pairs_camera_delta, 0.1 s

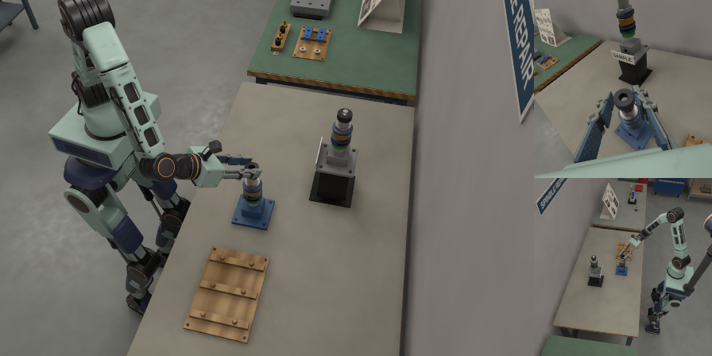R -49 -30 1299, 71 -1 70, 55 64 -54, 39. Base. Camera 2061, 0 -64 -77

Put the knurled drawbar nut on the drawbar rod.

position x=-1 y=+8 z=+10 rotation rx=-0.1 ry=-0.1 rz=+0.3 grip=-10 | base forward=+0 left=+0 turn_left=+0.0
